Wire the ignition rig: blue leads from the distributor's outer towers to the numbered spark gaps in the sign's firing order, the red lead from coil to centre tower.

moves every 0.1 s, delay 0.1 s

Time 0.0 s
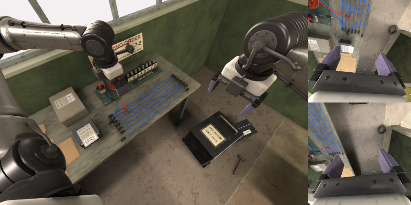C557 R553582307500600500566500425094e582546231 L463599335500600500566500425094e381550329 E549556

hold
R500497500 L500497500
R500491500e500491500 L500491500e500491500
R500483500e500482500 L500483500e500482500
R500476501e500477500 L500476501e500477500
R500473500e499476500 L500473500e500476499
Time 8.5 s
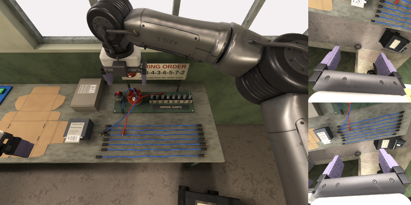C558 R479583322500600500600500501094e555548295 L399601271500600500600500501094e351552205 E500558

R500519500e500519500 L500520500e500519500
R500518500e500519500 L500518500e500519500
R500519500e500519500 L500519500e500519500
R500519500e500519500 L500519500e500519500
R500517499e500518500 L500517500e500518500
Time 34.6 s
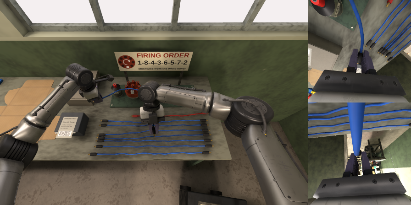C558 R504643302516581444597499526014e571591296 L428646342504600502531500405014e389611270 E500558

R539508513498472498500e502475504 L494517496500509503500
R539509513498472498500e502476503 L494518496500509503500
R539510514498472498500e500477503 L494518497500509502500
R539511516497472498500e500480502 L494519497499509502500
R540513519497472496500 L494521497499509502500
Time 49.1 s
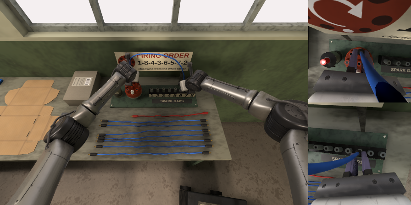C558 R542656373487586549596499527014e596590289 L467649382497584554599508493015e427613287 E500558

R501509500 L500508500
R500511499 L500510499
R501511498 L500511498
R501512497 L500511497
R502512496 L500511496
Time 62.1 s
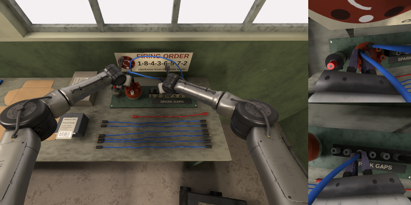C558 R514660373488587549596499527014e575596294 L460652379513586549597499475014e411592290 E500558

R500501499 L500500499
R500499500 L500499499
hold
hold
hold
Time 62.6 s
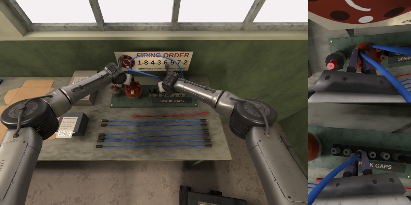C558 R514659374488587547596498527014e573595295 L460652380512587547597500475014e412591291 E500558

R500500499500500500510 L500499499500500500510
R500500499500500500505 L500499499500500500505
hold
hold
hold
R500500500 L499501500
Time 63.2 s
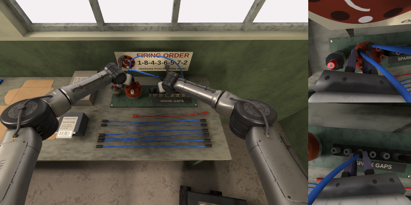C558 R514659373488587547596499527019e574595295 L460652379512587548597500475019e412591291 E500558

R500496498e502495501 L499496498
R501488493e510488501 L498489493
R505482483498498498500 L495482483498502502500e481484496
R508479471495495494500 L492479471495504506500e475479493
R514482461492492490500 L488483460492508511500e474477492
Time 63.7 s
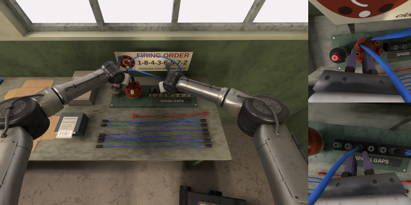C558 R516653366490589544595496530019e581589295 L458645372510589544596503473019e405586289 E500558

R521488456489489485500 L485491454488511515500e478481492
R526494456486487482500 L484498453486513518500e486483495
R528498460485485481500 L485503456485515519500
R529502463484485480500 L485506459484515519500
R529503463484485480500 L484507460484515520500
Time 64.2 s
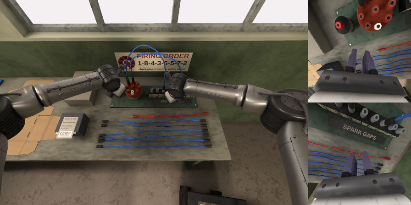C558 R530650344512597522580477555019e590580293 L450645349489597522582521447019e397578286 E500558

R529502464484486480500 L484507460484515520500
R530502464485486480500 L484506461485515519500e502490502
R529501465485485480500e504492499 L484505461485515520500
R529501465484485481500e501491500 L484505460484514520500
R529499466484485481500 L485505461484514520500
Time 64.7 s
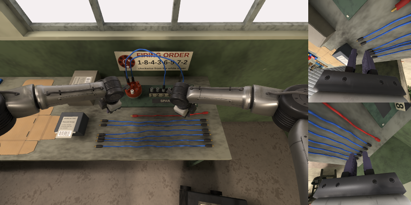C558 R545650325543590504552472580019e593575292 L442647327458591502555528421019e398573287 E500558

R530501465485485480500 L485506462485515520500
R530502464485486480500 L485506461485515519500
R529504465484486480500 L485508461484515519500
R528509467485486481500 L485513463485514519500
R526515468486486482500e492507503 L486518465486513518500
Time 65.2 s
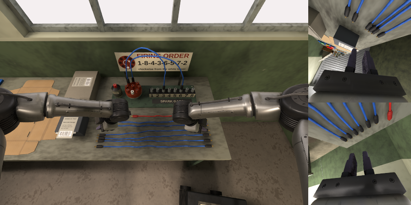C558 R561652307572569498519483597019e594575292 L434652307428570496522517404019e402575288 E500558

R523522470488488484500e491514503 L488524467488512516500
R519527474489490486500 L489529471489510514500
R515527479491492489500 L491527477491508511500
R512523484494494492500 L494522483494506508500
R507515490496496495500 L496514489496504505500
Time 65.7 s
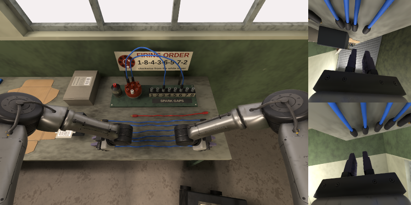C558 R571664294586550501499498600019e590584293 L428664293414550499502502400019e408585290 E500558

R503506496 L498507496
L500501500
hold
hold
hold
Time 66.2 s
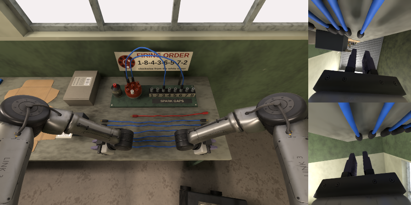C558 R572666293587549502498500600019e589585293 L428665291413549499501500400019e409587290 E500558

hold
hold
R500506502 L500506502
R501512503 L500512504
R501514503 L500515503
R500513503 L500514502
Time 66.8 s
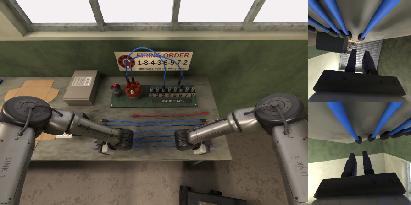C558 R572669294587549501498500600019e588588293 L428669293413549499501500400019e410590290 E500558

R500512502500501500500 L500512502
R500510501 L500510501e506504501
R500509500 L500510500
R500509500 L500509500
hold
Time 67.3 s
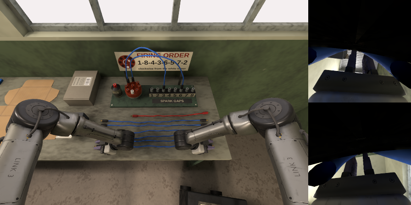C558 R572675295587549501499500600019e586593292 L428675293413549499501500400019e413593290 E500558

L500501500
R500500500500499500481 L500500501500499500481
hold
R500500500500500500500
hold
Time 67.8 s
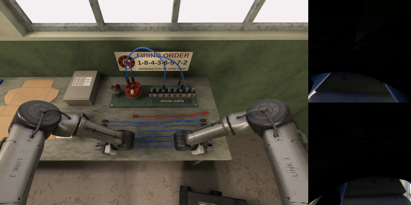C558 R572676295587548501498500600015e586593292 L428676293413549498502500400019e413593290 E500558

hold
hold
hold
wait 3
R500491500501500500500 L500491500501500500500
R500483501502500502500 L500483501503500498500
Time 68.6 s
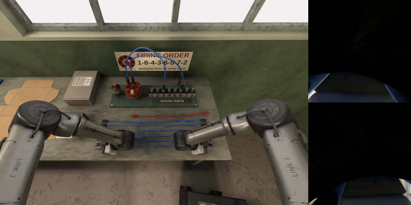C558 R572675295587548501499500600014e587592292 L428676293413549498502500400014e412593290 E500558

R499482504506501506500 L501481505508500494500
R499486507510501509500e514483498 L503483508513499491500
R499488508513501512500e516480497 L504483510518498488500
R498488510515502514500e522480494 L504482512521498486500
R497487513515502515500 L505482515521498485500
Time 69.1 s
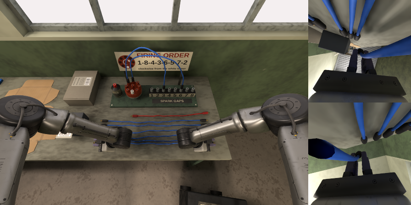C558 R571667298579561509501483599014e595582291 L429666297421561510505522403014e403583288 E500558

R496487514515503515500 L507483517521497484500
R495487516515503516500 L508484519521496483500
R494488518515504517500 L509483522521495483500
R493488520515504517500e525500485 L510484524520494483500
R493487522515505516500e526503484 L512484526520494483500
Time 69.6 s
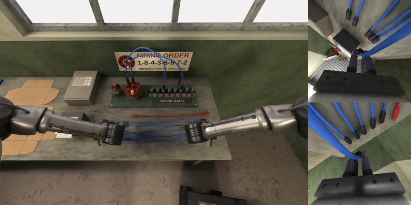C558 R568660306559577524516459590014e608577285 L433657307440574531524554419014e393577283 E500558

R492488523514506517500 L513484527519493482500
R490488525513506518500 L514485529518491482500e491497495
R489488528512507518500 L516486532516490481500e497498498
R488489530511508518500 L518486533515489480500
R486490531509509519500 L520487534513488480500
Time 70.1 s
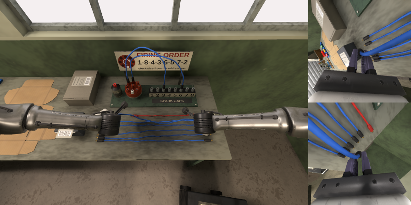C558 R563654320536585538542448575014e616577280 L441648323459577549556563447014e390576281 E500558

R484492531508510520500 L522489534511487480500
R482493532507511520500 L525490533509486479500
R479494533506511519500 L528492532508485479500
R475495533504512519500 L531493529506484479500e518507510
R473497533503513519500e485508510 L533496526504483480500
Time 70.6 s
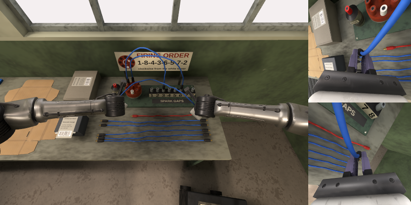C558 R553650337513589544572461557014e614581281 L454643341475580554587543477014e396581285 E500558

R471499534503513519500e482510511 L535497526502483480500
R471500535502513519500e479512512 L536499528501483480500
R474501536501513518500e477512512 L533500537500483482500
R479502537501512515500 L527501544499485484500
R485502533501509511500 L519501544499489488500
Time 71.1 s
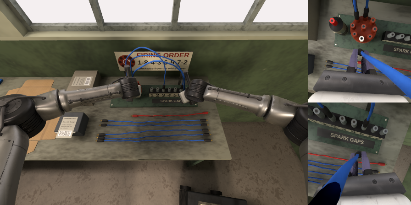C558 R539649356494589546593488535014e602587287 L472642358487586550599509509014e413587292 E500558

R490505526500506507500 L510504537499493493500
R493507522500503504500 L503507530500496497500
R493510522 L499509525
R494510520 L497510521501500500500
R495509517500501500500 L496508517
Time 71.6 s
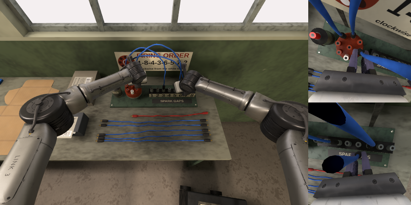C558 R534653370489588547596498528014e591592291 L476645376491587548598499519014e426591294 E500558

R497505509 L497505510
R499501503 L499502503
hold
hold
hold
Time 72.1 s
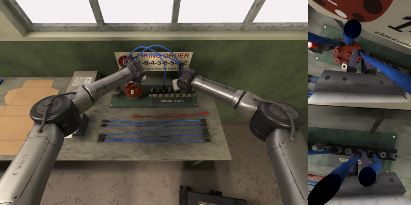C558 R533655374489588547596498527014e588593292 L475647379491587549598499519014e429592294 E500558

R500500500
hold
hold
hold
R500502500 L500503501
R499504500 L500505501
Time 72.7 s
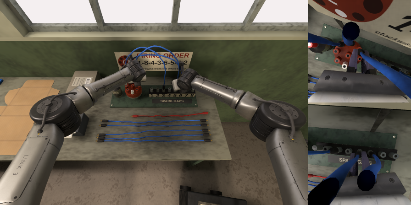C558 R533655374489588547596498527014e588593292 L475648380491587549598500519014e429592294 E500558

R499506500 L500507500
R500507500 L500507500
R501510500 L500509500
R501512498 L500511499
R501514497500500500500e499504500 L500513497
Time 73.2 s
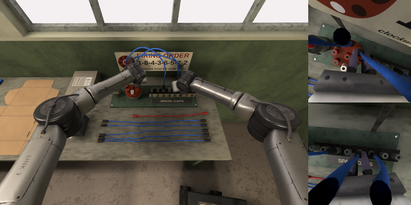C558 R532658374489587547596498527014e588595291 L475651380491587549598500519014e430594294 E500558

R501515496 L501514496e500503499
R501514495 L501515496
R501513495 L501512495
hold
hold
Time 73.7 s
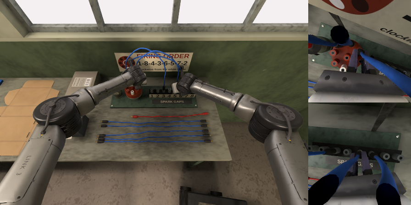C558 R532659373488587549596498527014e588595291 L475652379491586550598500519014e429594294 E500558

hold
R501512495 L501511495
R501506497 L501506497
R500501499 L500500499
R500499499 L500499500
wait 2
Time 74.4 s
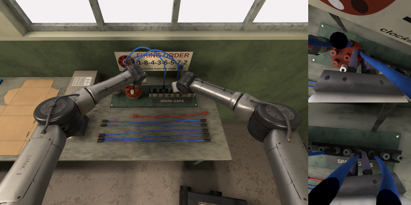C558 R532659374489587547596498527014e587595291 L475652380491587549598500519014e430593294 E500558

hold
R500500500500500500500
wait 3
R500500500500500500510 L500499499500500500510
R500500500500500500505 L500499499500500500505
hold
hold
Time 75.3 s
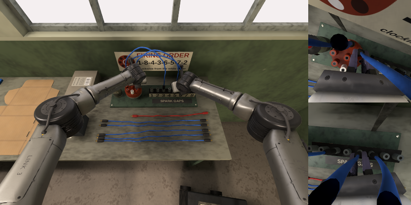C558 R532659374489587547596498527019e587595292 L475652380491587549598499519023e430593294 E500558

hold
R501494495 L501494496
R503485489499499499500 L502486490499500500500
R506479478497497497500 L503480479496504502500
R509478468495494494500 L505479467493508505500
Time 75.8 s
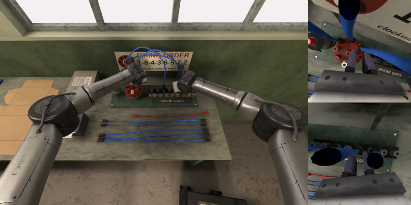C558 R534654369490588546596496529019e593591290 L476647375491588547599501516019e425591294 E500558

R514484465492490489500 L504485463489512509500
R519491469489486485500 L502494466485517512500
R521496477488484483500e506482500 L499500473484519513500e502490503
R521499483488484483500 L497503479483519514500e506490502
R520501486488484483500 L497506482483520514500
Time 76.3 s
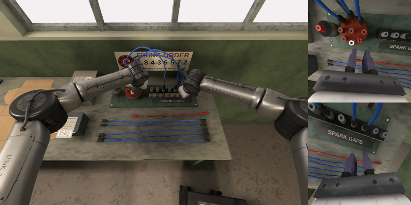C558 R543648354505596529582480553019e600582289 L476643358483595527596522484019e422584294 E500558

R521502487487484483500 L497506482483520513500
R521502487487484483500 L496506482483519513500
R521501488488485484500 L495506483483519514500
R522501488488485484500 L496506484483519514500
R522501488488484483500 L496505483483519514500
